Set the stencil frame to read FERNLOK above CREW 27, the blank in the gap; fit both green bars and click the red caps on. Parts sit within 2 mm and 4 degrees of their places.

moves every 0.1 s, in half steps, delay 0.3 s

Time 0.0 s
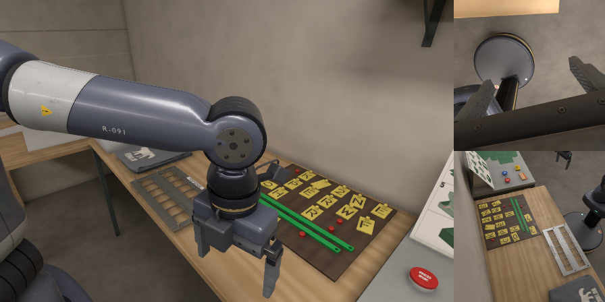C526 R500583319501600500582500442110e419501321

hold
R500494500
R500480500e500482500
R499464502e500464500
R500456500e500456500
R498456499e500458500
R498460499e500458500
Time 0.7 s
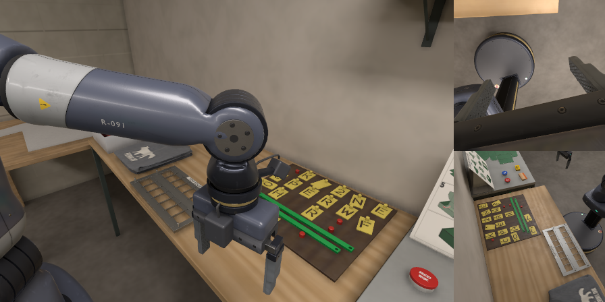C526 R500577319501600500582500442110e419497321

R500476500e503468500
hold
hold
R499498502
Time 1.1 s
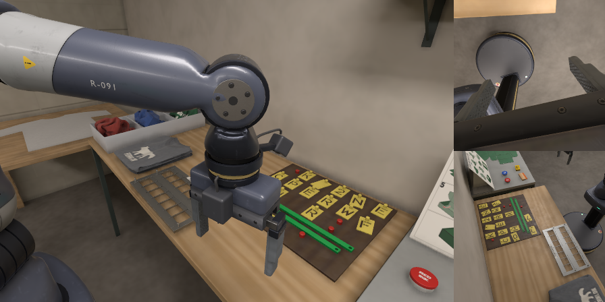C526 R500570319501600500582500442110e419488321

hold
hold
B502499501
B509498503
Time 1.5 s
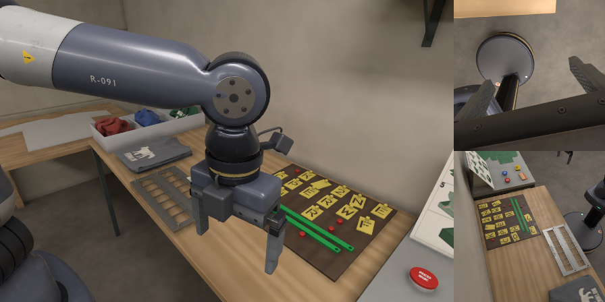C526 R500570319501600500582500442110e419488321

B519495505
B529492508
B538490511
B546488514
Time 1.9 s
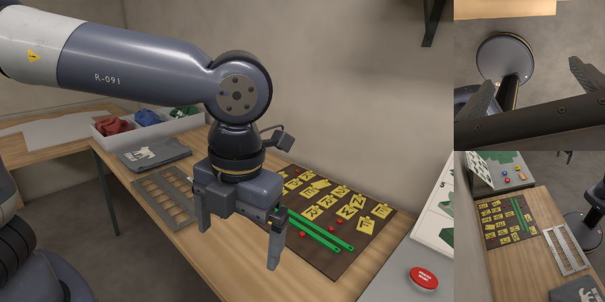C526 R504570324501600500582500443110e422488324

B554486516
B558485517
B561484518
B563484518
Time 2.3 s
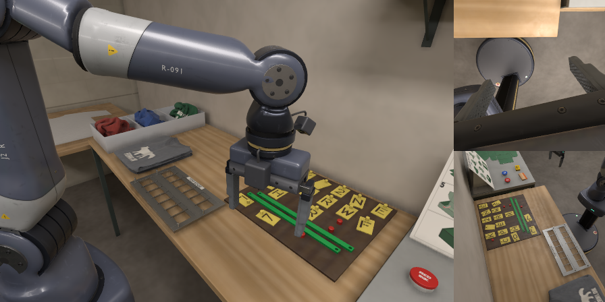C526 R518570340501600500584500446110e437488338

B564484518
B561484518
B558485518
B553486516
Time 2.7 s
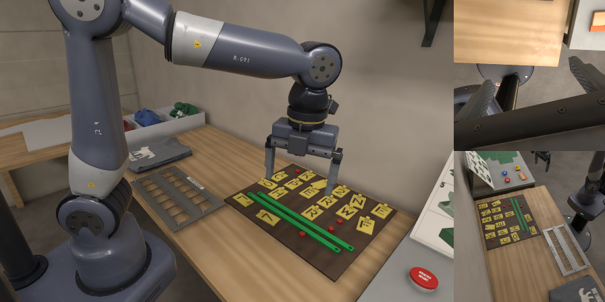C526 R538570366500600500587500451110e457488360

B547488513
R497498497 B539490511
B529492509
B520494506
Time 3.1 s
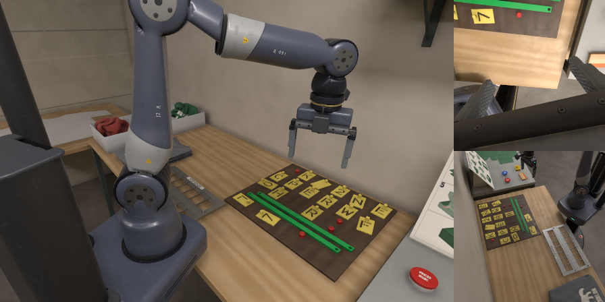C526 R553570390500600500590500456110e473488379

B510497503
hold
hold
hold
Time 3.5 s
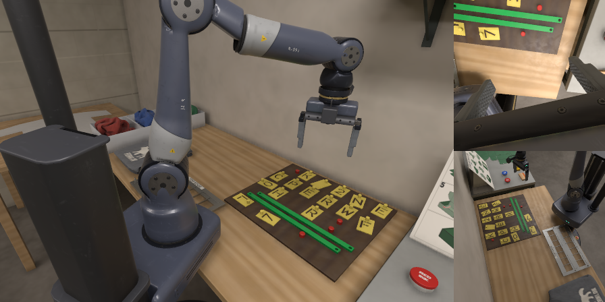C526 R559570399500600500590500457110e479488387

hold
R512514506500500500496
R526530510500502500487
R541548516500504500500
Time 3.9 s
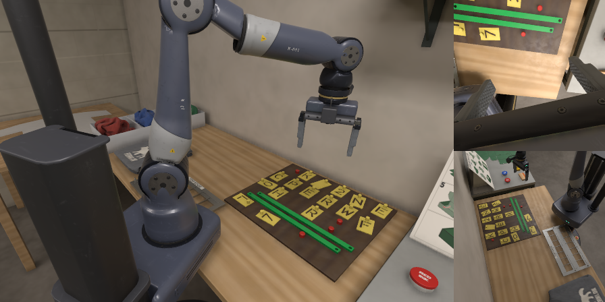C526 R559570399500600500590500457110e479488387

R553562522500504500487
R561570525500504500500
R563572524500504500490
R563572524500504500500
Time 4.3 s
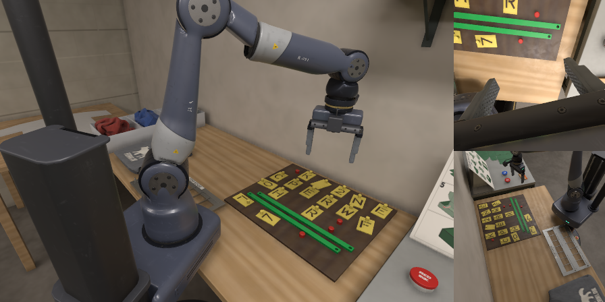C526 R569582403500600500589500455087e490492389

R561574525502506499490
R562574527
R563572524499504498490
R563574524499506498500
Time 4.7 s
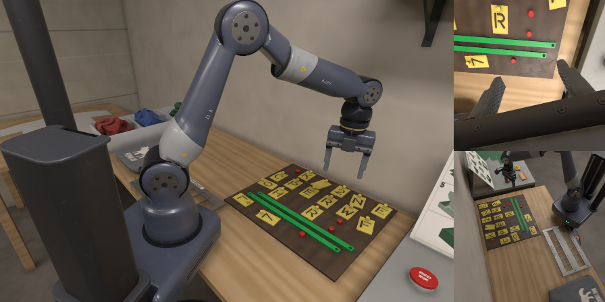C526 R582597408499600500588501452069e508501393

R561574525502506499490
R561572525502504499500
R563572524499504498490
R560572524499504498500
